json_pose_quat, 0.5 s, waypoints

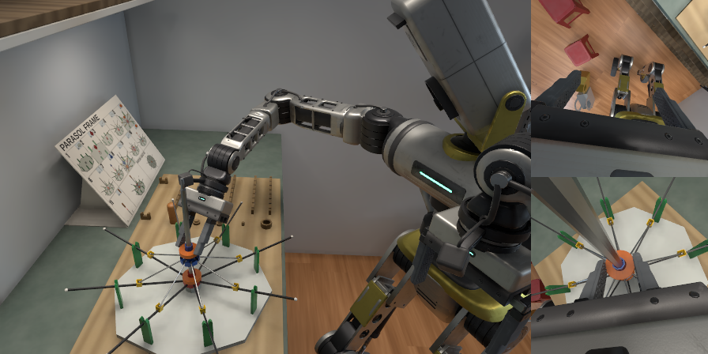R 524 -244 149, 54 39 -75, 58 -81 0, 40. L 282 199 322, 0 0 -100, 0 -100 0, 110. Base. Camera 650 372 701, -38 -77 -52, -90 43 3
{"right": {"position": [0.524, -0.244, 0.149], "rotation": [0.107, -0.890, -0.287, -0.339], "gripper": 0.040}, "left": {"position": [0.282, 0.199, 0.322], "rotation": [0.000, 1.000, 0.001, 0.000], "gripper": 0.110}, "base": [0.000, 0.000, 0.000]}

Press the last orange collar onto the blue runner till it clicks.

{"right": {"position": [0.524, -0.244, 0.121], "rotation": [0.108, -0.890, -0.283, -0.340], "gripper": 0.032}}
